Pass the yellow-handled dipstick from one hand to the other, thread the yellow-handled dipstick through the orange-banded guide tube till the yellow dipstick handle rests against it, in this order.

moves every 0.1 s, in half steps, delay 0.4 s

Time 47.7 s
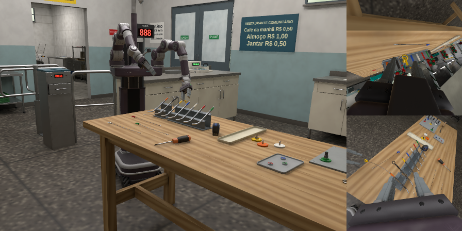C514 R470548755568563462484461409050e406471829 L530598795498558419577449461044e514500864

hold
hold
hold
hold
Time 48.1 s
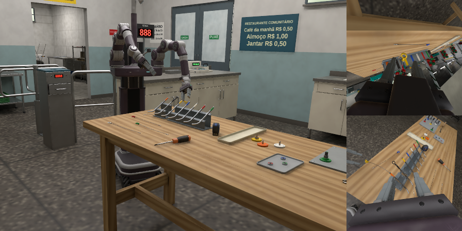C514 R470548755568563462484461409050e406471829 L530598795498558419576449461044e514500864

L499502498501500502500
L501508496500502506500
L503516489499504511500
L504524484499506513500
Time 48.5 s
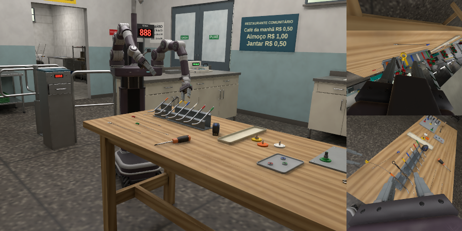C514 R470548755568563462484461409050e406471829 L530598795498558419576449461044e514500864

L502526479499504511500
L499524473500502506500
L495518476
L494512485
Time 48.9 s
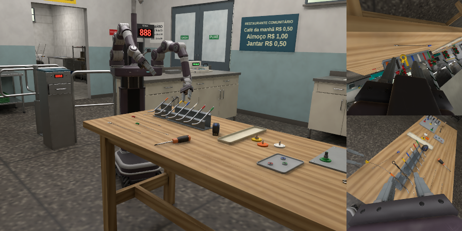C514 R470548755568563462484461409050e406471829 L531601793493558419578453460044e516503863

L496504493
hold
hold
hold
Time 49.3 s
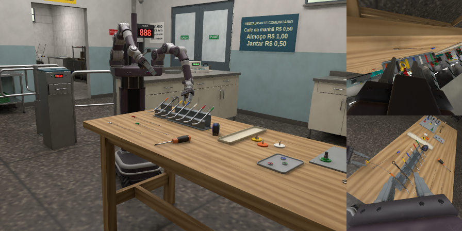C514 R470548755568563462484461409050e406471829 L531605788489558419580457458044e516511861

L499498502500500500460
L499496502500500500460
L499496502500500500471
hold
L498498501
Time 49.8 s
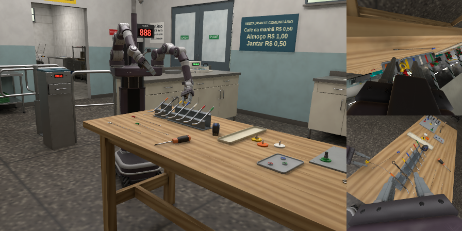C514 R470548755568563462484461409050e406471829 L531606787489558419580456458044e516512860

hold
hold
hold
L498492501501500498500
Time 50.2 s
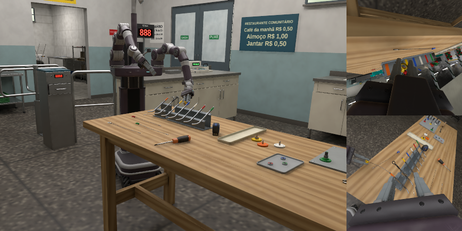C514 R470548755568563462484461409050e406471829 L531606787489558419580457458019e516512860

L498486501504500493500
L495474497508500485500
L493464496513500480500
L493456496517502474500
L493450496521502471500
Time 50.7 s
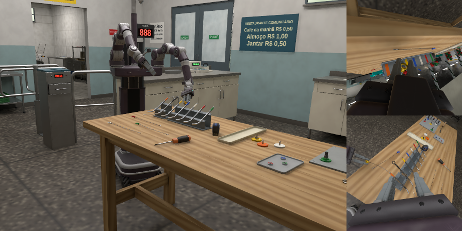C514 R470548755568563462484461409050e406471829 L531606787489558419580456458019e516512860

L494448493520500469500
L494448493520500469500
L489452491520500469500e455456494
L485458485518500470500
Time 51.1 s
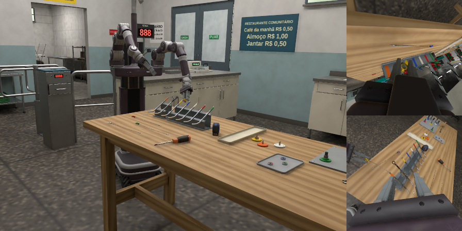C514 R470548755568563462484461409050e406471829 L530599786498566425573449454019e511502859

L487474485514500475500
L484486488510500483500
L483494484507502488500
Re501500498 L483496484505502488500e462568536
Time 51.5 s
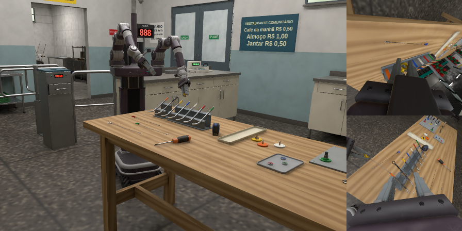C514 R470548755568563462484461409050e406471829 L529588784514575435560442445019e501489858

L479494492507502488500
Re501500498 L471488487509500481500e459562522
Re501498498 L467488474511500474500e458556500
Re501500498 L466492468511502472500e463542481
